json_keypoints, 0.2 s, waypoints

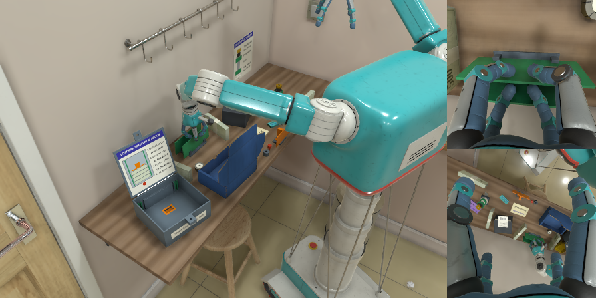R 290 -11 534, 0 0 -100, 0 100 0, 126, tips 0 -73 123, 72 0 123, 0 72 123, -72 0 123. L 537 387 71, 2 -11 -99, -92 39 -6, 26, tips 0 20 123, 20 0 123, 0 -20 123, -20 0 123. Base. Camera -472 944 1011, 62 -42 -66, -57 -82 0
{"right": {"points": [290.1, -10.6, 654.5, 289.9, -83.6, 534.5, 289.8, 62.5, 534.5], "thumb": [0.0, -72.5, 123.2], "index": [72.4, 0.0, 123.3], "middle": [0.0, 72.4, 123.3], "ring": [-72.4, 0.0, 123.3]}, "left": {"points": [535.6, 399.6, 189.9, 516.4, 395.8, 69.3, 558.4, 377.8, 71.9], "thumb": [0.0, 19.7, 123.4], "index": [19.6, 0.0, 123.1], "middle": [0.0, -19.6, 123.1], "ring": [-19.6, 0.0, 123.1]}, "base": [0.0, 0.0, 0.000]}

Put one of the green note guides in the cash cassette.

{"right": {"points": [289.9, -10.5, 654.1, 289.8, -83.5, 534.1, 289.6, 62.6, 534.2]}, "left": {"points": [537.2, 399.7, 185.8, 516.8, 396.3, 65.3, 558.9, 377.6, 67.6], "thumb": [0.0, 19.5, 123.4], "index": [19.9, 0.0, 123.2], "middle": [0.0, -19.9, 123.3], "ring": [-19.9, 0.0, 123.3]}, "base": [0.1, 0.0, 0.001]}
